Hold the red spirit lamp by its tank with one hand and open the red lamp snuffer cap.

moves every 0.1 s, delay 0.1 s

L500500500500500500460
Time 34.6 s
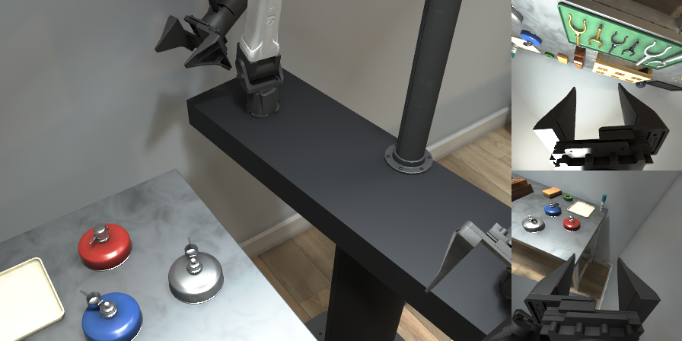C542 R452634485436543436426489567075 L550634336433560456570531436075

R497501495501499500500 L495501503500500500460
R493503487502496500500 L488502507501500501460
R488504474504493500500 L477504513502500501460
R483506464505489499500 L469506519503499501476
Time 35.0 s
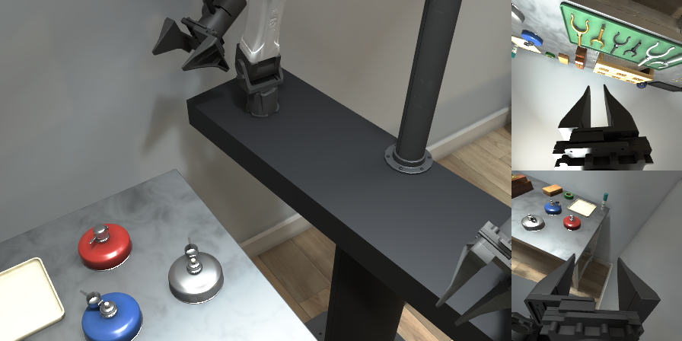C542 R450635481439545434423488563075 L546634338433560456570532436002

R480507454507486500500 L459508525504499501500
R477508449507484500500 L453509527505499502500
R476508446508483500500 L449508528505499502500
R475508446508483499500 L449507529505499502500
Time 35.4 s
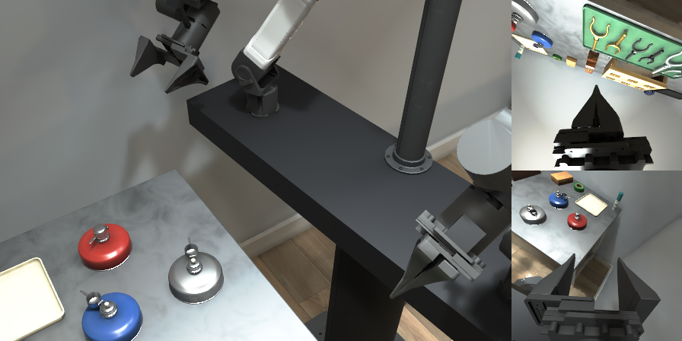C542 R442638463454552428412483544075 L530637348432561459570538439000

R476510448509483499500 L449507530505499502500
R477510450509483499500 L449506531505499503500
R478510453509482499500 L450507531505499503500
R479510456509481499500 L450508530505500503500
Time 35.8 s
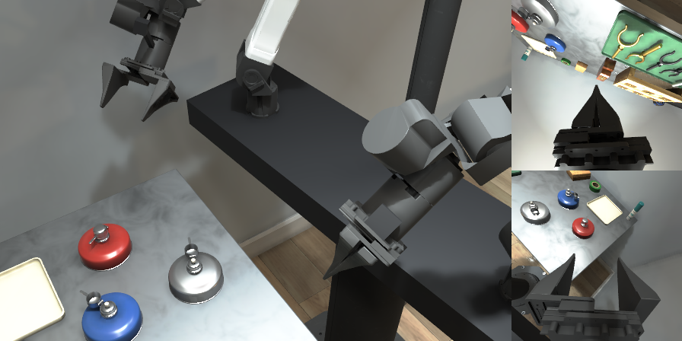C542 R434642444471561426404480521075 L511640359431561462570544443000

R481512459510481499500 L450509529506499503500
R483514460510481500500 L449508529506499503500
R486515463510481500500 L448508530506499503500
R488516466510481499500 L448508530506499503500
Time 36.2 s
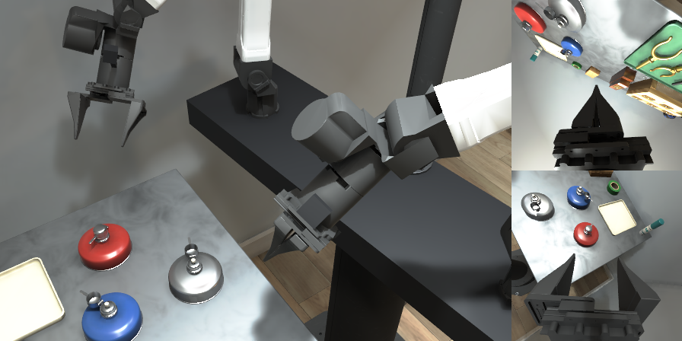C542 R427646429489570429402479495075 L492643370429562466569550447000

R489515469510480499500 L449509529507499503500
R490515472510480499500 L449509528507499504500
R491515475510481499500 L449511527508499504500
R493515477511481499500 L447512528508498504500
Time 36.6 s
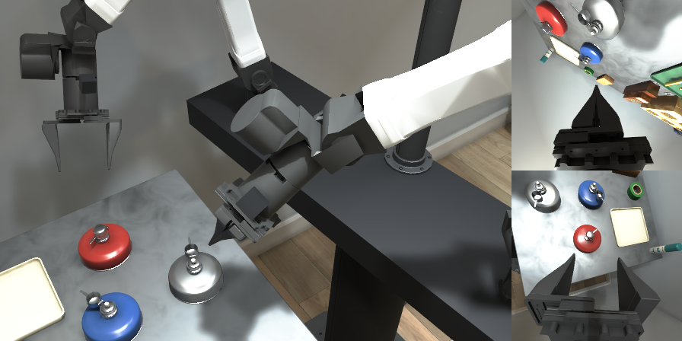C542 R422651419506578438407482469075 L473646380426561471567558453000

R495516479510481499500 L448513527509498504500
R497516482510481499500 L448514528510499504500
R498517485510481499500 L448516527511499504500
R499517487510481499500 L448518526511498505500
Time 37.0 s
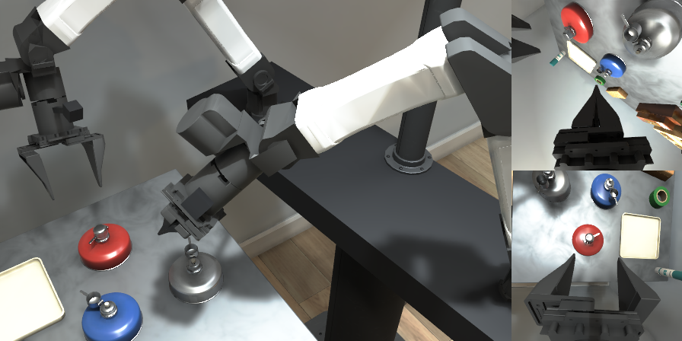C542 R421656412518584450415487448075 L456650388424560476565566461000

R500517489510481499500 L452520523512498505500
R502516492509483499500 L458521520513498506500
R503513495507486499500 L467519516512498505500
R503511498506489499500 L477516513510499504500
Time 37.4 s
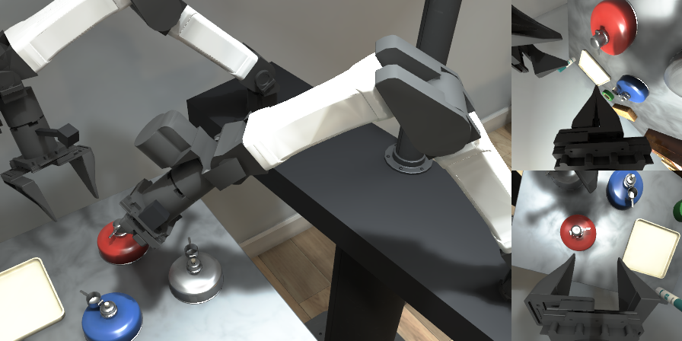C542 R420661409529589465429495430075 L439657395420558482560576475000

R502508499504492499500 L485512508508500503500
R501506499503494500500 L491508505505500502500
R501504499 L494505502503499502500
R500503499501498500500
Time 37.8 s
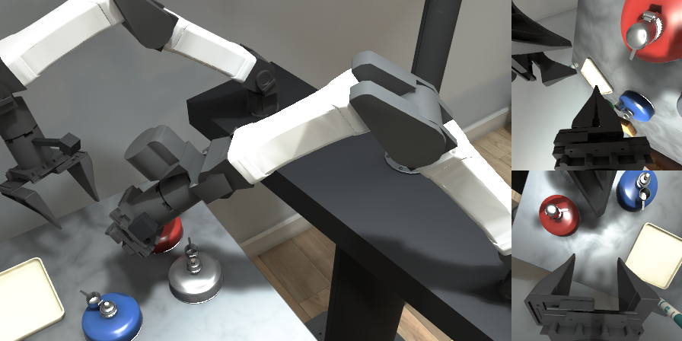C542 R421664408532591472436499423075 L434661399418556487558579482000

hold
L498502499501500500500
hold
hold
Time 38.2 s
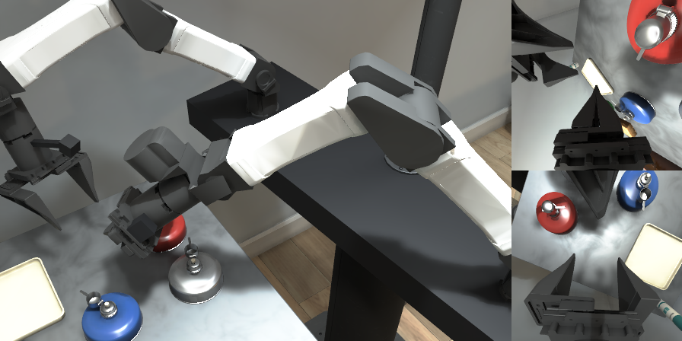C542 R421664408532591472437499423075 L433661399418556487557580483000

L499501499
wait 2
R505501501 L503500501500500500500
R511499502500499500500 L509496505500500501500
R522497505499499500500 L520495508499500501500
R534495509498499499500 L532494516498501501500
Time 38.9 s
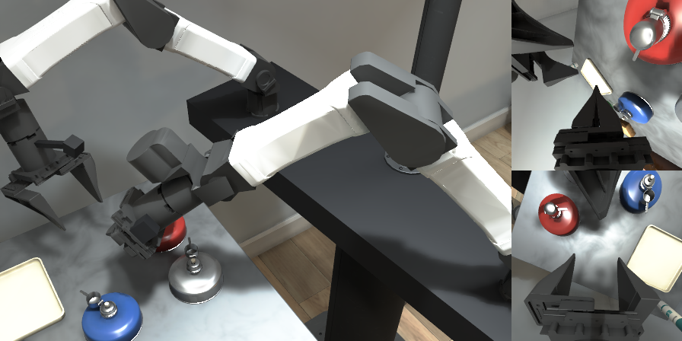C542 R424664409533590473437500422075 L437661400418556487557580482000

R543496511497498499500 L538493522497501501500
R546499512497498498500 L539495522497501502500
R542503512498498498500 L535498518498501502500
R536505511498499498500 L530502514498501501500
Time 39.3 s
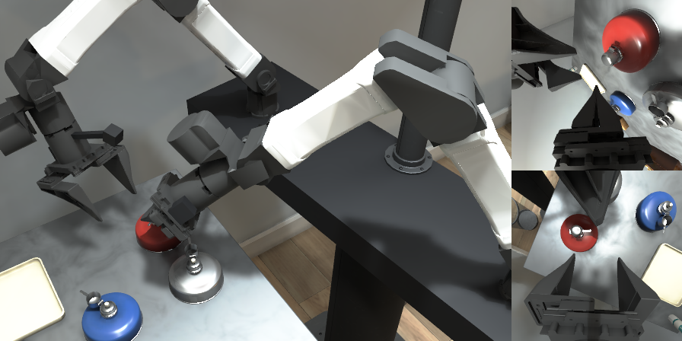C542 R438664413535589471439498421075 L449660407418555486557580478000

R527504508499499499500 L522502510
R519503505499499499500 L514501507498500501500
R511501502 L508500505499500501500
R506501501 L504499504
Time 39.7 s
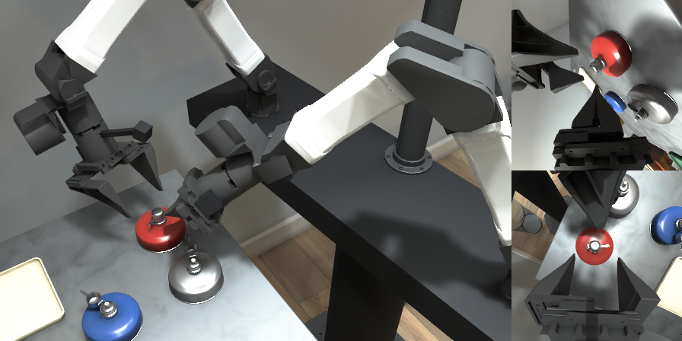C542 R448666416537588471440499420075 L457662411418555485557579476000

R503500500499500500500
hold
hold
R501499499
R501506500499500499500 L500497501
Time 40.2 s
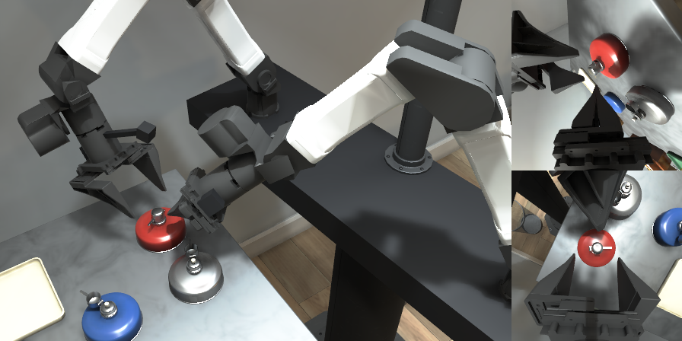C542 R448666416538588471440499420075 L458663411418555485557579476000

R502514501500500498500 L499498501500500501500
R502520502 L497501500500501500500
R501521502 L495504500
R500519501 L494506500
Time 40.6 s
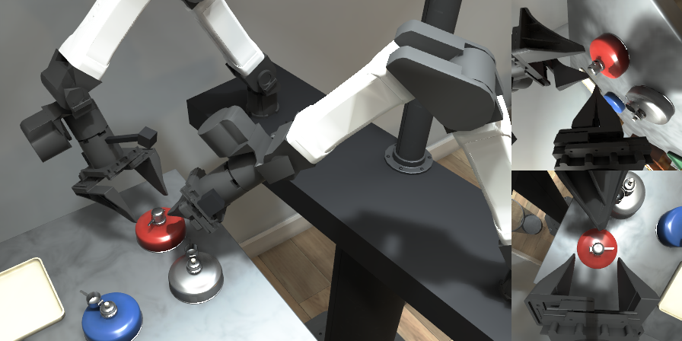C542 R448670417538587471440500420075 L457663410418555485557579475000

R500516501500501498500 L493507498500501501500
R501513501 L493508497
R501511501 L493509498500501500500
R501510501 L494509499501501500500
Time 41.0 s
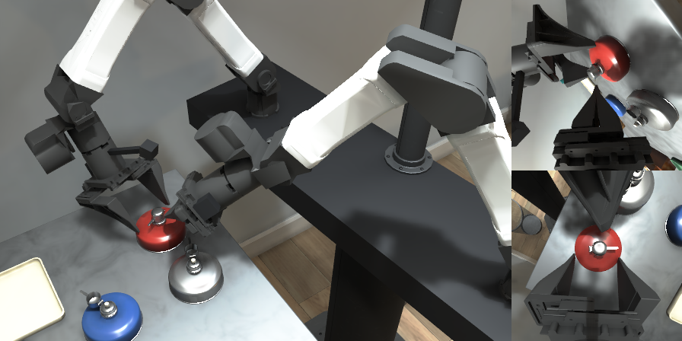C542 R449676417539587470440500420075 L455666410417555487556579475000

R502512502 L495509499
R503518507504500500500 L496508499500501501500
R503528513508498501500 L496507499
R504542521514497503500 L496506499
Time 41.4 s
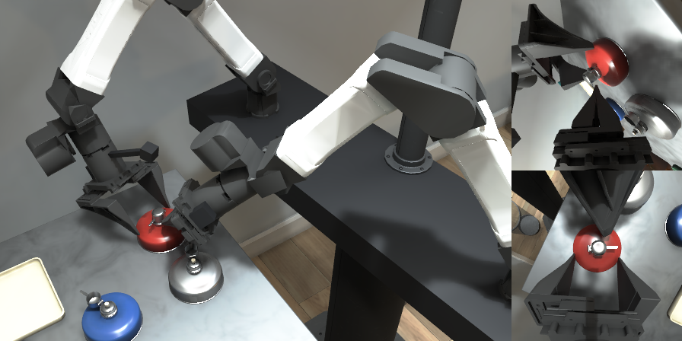C542 R449677416539587470440499420075 L454669410417554488556579474000

R506555528518495504500 L497505499
R508564532522494505500
R511569536524493505497 L498502499500501500500
R512570536524492505496
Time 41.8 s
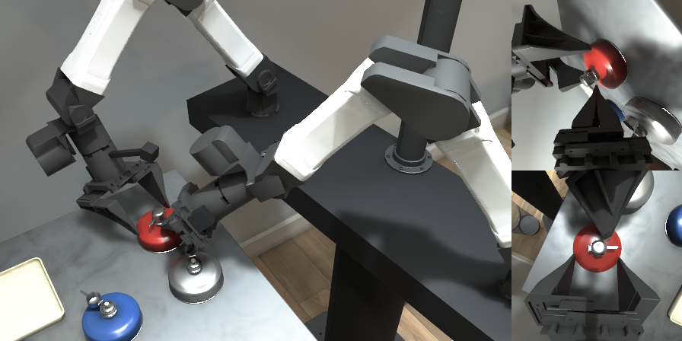C542 R449678416539587470440499420075 L453670410417554488555579474000

R511569535524492505509
hold
hold
hold
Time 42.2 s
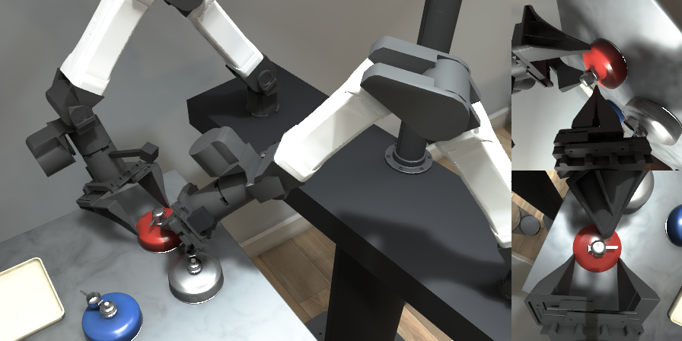C542 R449679417539587471440500420075 L453670410417554489555579474000

hold
L495505496501498500500
R510568535 L491507493501496499500
L487506493501497499500
L485502495
L486499497
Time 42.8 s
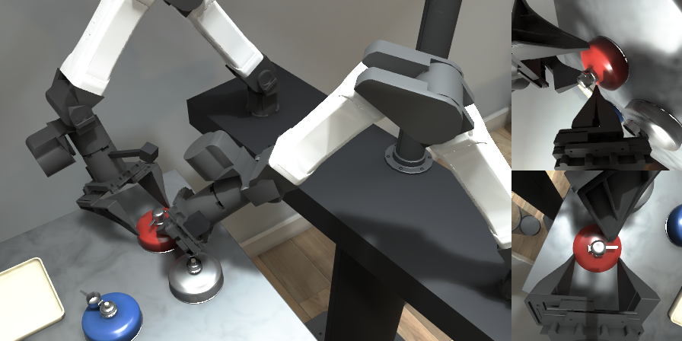C542 R449678416539587471440500420075 L451672408418555487557579476000

L488498498
L492496499
L494491501500500501500
L496484504501500502500
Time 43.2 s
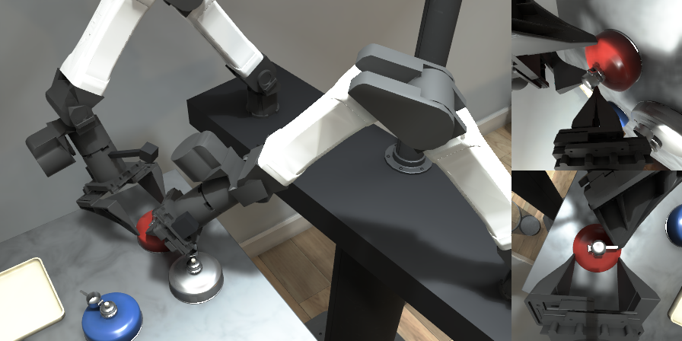C542 R449678417539587471440500420075 L447671408418556487558578476000

L497478506
L499474511502499504500
L502473516
L504474523
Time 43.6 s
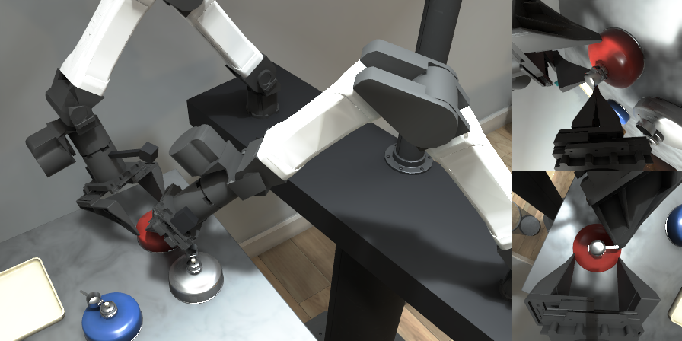C542 R449678416539587471440500420075 L448667409419556485558578476000

L507474528
L508480532
L508487533
L507497532503503502500
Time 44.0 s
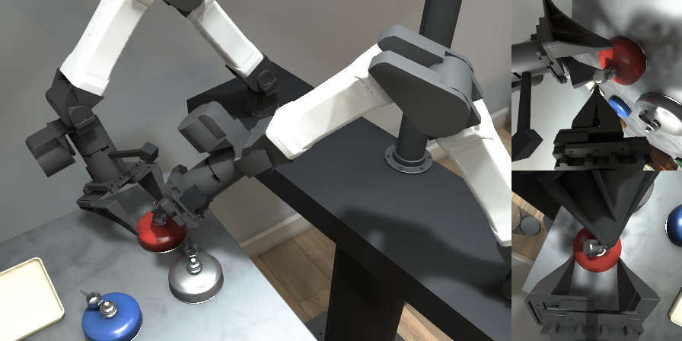C542 R449678416539587471440500420075 L452662415419556483558578476000

L507505530503503501500
L506511525
L504513518
L503516511
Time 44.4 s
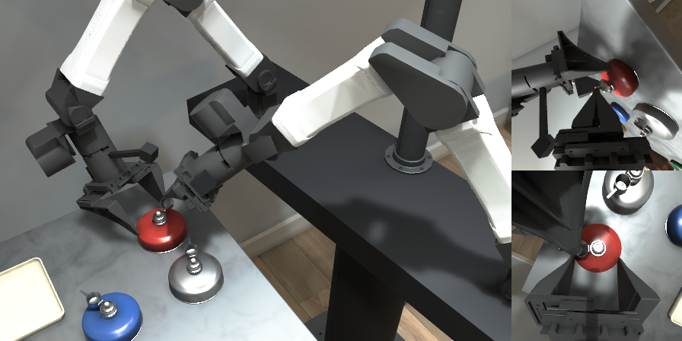C542 R449678416539587471440500420075 L455665425418556487557579476000

L503518506
L504520503499500498500
L505520502
L506519499498500497500
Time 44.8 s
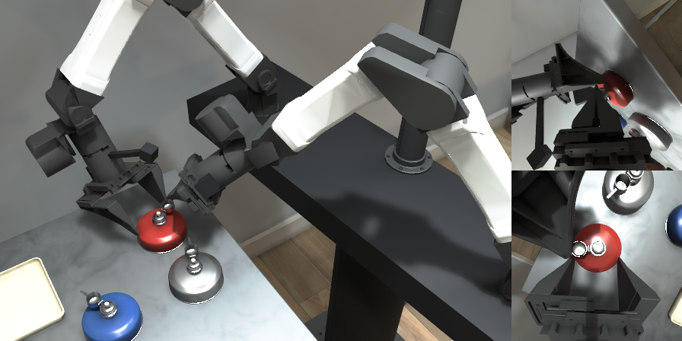C542 R449678416539587471440500420075 L455669427418556487557579477000

L507520497497500496500
hold
L507519496
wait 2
R506555528519494505510 L506505498498500497500
R503541520514496504500 L505491499500500500500
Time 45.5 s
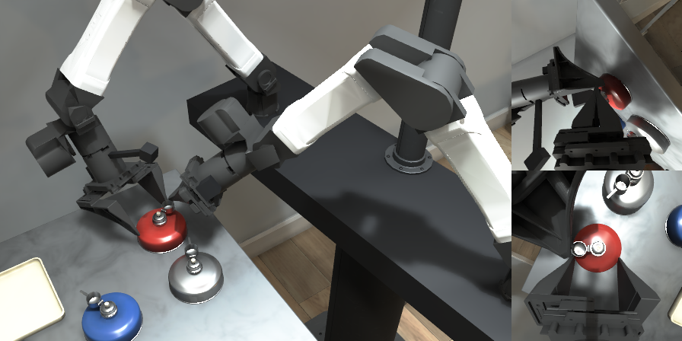C542 R449678416539587470440500420075 L455670428417555487556579477000

R503528514509498502500 L509481500
R502514508505499500500 L513473502
R499502505502500500500 L516466504
R494492504501500502500 L518463504501500502540
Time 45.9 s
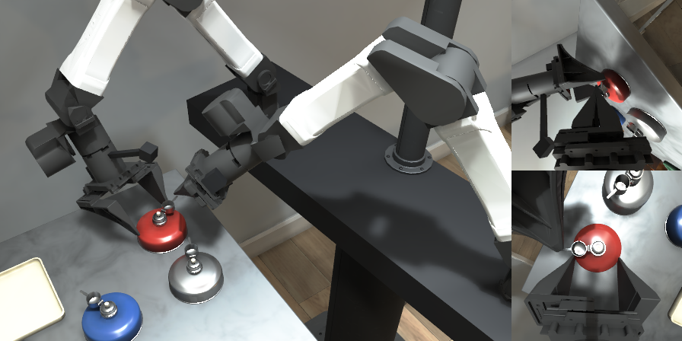C542 R449677416540586469439500421075 L460663428418556487557579476000

R491480506 L520467503500500501540
R486469508 L521474502500499500540
R483460509 L519482501500499500540
R484457509 L517488501500500500524
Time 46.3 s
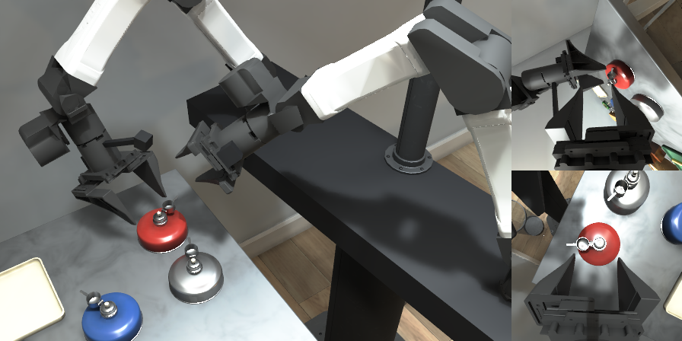C542 R446670418540587470440501420075 L466653429417554487556580477062

R488458509 L513492501
R492463508 L509493501
R494472506
R496481504
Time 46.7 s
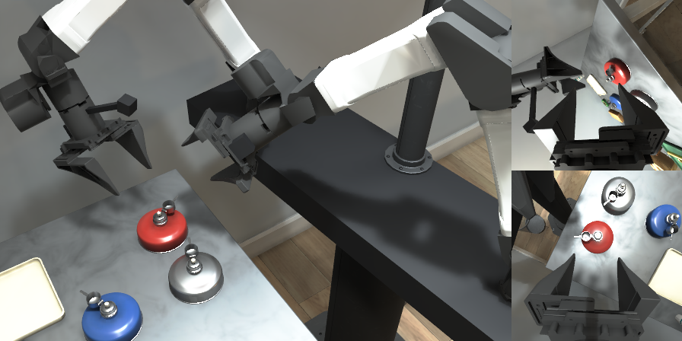C542 R442655421539587470440500420075 L470650429417555488556580477075

R497489502 L502498500
hold
hold
hold
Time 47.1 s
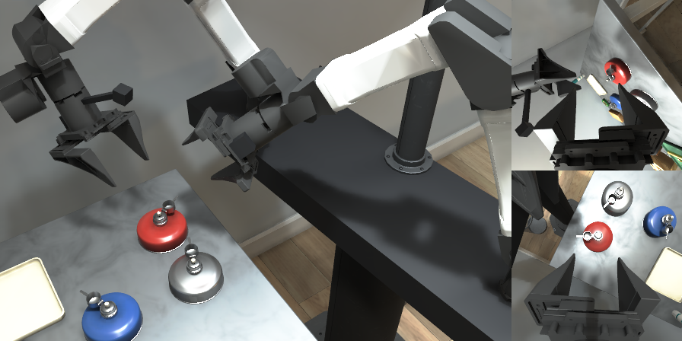C542 R442653422539587470440500420075 L470650430417555488556580477075

hold
hold
hold
hold
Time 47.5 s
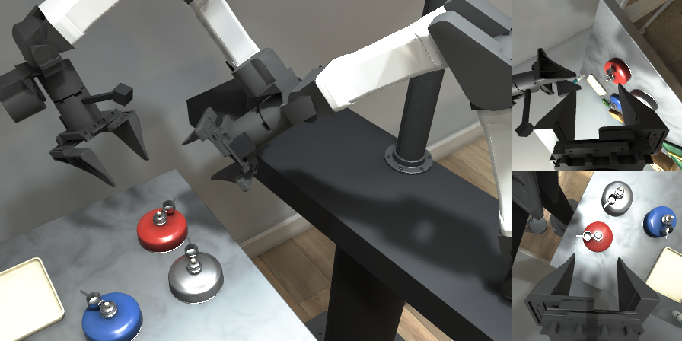C542 R442653422539587470440500420075 L470650430417555488556580477075

hold
hold
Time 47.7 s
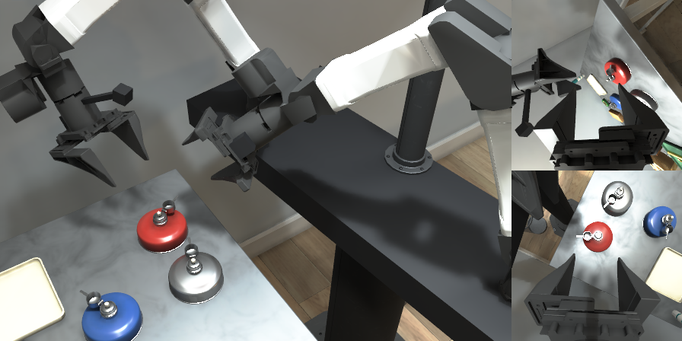C542 R442653422539587470440500420075 L470650430417555488556580477075

hold
hold
hold
hold
hold
hold
hold
hold
hold
hold
hold
hold
hold
hold
hold
hold
hold
hold
hold
hold
hold
hold
hold
hold
hold
hold
hold
hold
hold
hold
hold
hold
hold
hold
hold
hold
hold
hold
hold
hold
L502498500500499500500
hold
hold
hold
hold
hold
hold
hold
hold
hold
hold
hold
hold
hold
hold
hold
hold
hold
hold
hold
hold
hold
hold
hold
hold
hold
hold
hold
hold
hold
hold
hold
hold
hold
hold
hold
hold
hold
hold
hold
hold
R499497501
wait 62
done
